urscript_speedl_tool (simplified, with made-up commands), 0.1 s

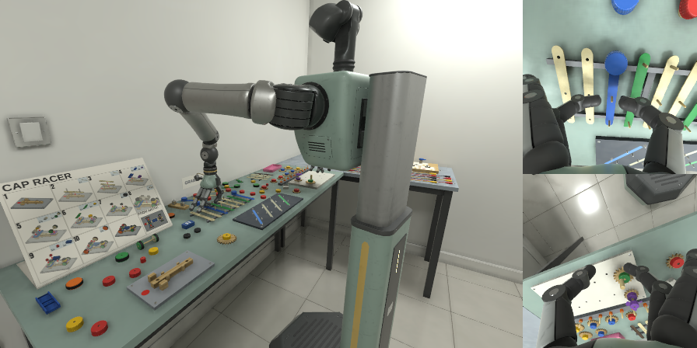R 364 347 1330, -1 100 0, -78 0 -62, 41, tips 0 -31 145, 23 102 129, 0 28 146, -23 102 129. L -228 427 1021, 0 100 -2, 57 2 82, 23, tips 0 21 129, 23 -100 132, 0 -19 131, -23 -100 132. Base. Camera 460, 0 27 96, 100 1 0

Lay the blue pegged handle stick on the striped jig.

right: speedl(in_tool([0.000, 0.000, 0.000, 0.00, 0.00, 0.00]), a=5)
right: rq_move(170)
right: set_thumb([0.000, 0.000, 0.000])
right: set_index([0.000, 0.000, 0.000])
right: set_middle([0.000, 0.000, 0.000])
right: set_ring([0.000, 0.000, 0.000])
left: speedl(in_tool([0.008, 0.007, 0.040, 0.00, 0.00, 0.00]), a=5)
left: rq_move(208)
left: set_thumb([0.000, 0.000, 0.000])
left: set_index([0.000, 0.000, 0.000])
left: set_middle([0.000, 0.000, 0.000])
left: set_ring([0.000, 0.000, 0.000])
set_base([0.000, 0.000, 0.00])
